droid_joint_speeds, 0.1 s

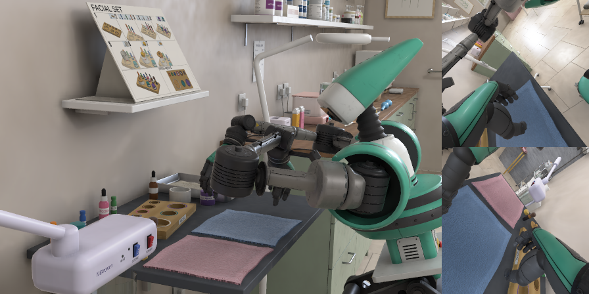R joints 104 50 -75 103 -78 65 138, 562 -87 878, 25 0 -97, 3 100 0, 50, tips 15 14 124, 21 79 125, 4 79 125, -13 80 122, -28 82 109. L joints 117 33 -85 129 88 -57 4, 371 -76 880, 20 0 -98, 3 100 0, 50, tips 15 -14 124, 21 -79 125, 4 -80 125, -13 -80 122, -28 -82 109. Torso joints 112. Base. Camera -75 1571 1343, 35 -92 -18, -93 -36 2

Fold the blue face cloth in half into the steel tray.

[-0.11, -0.06, -0.03, -0.18, 0.13, 0.04, -0.09, 0.48, 0.000, 0.000, 0.000, 0.000, 0.000, 0.000, 0.000, 0.000, 0.000, 0.000, 0.000, 0.000, 0.000, 0.000, 0.000, -0.15, -0.02, -0.08, -0.07, 0.01, 0.04, -0.06, 0.48, 0.000, 0.000, 0.000, 0.000, 0.000, 0.000, 0.000, 0.000, 0.000, 0.000, 0.000, 0.000, 0.000, 0.000, 0.000, 0.000, 0.000, 0.000, 0.00]
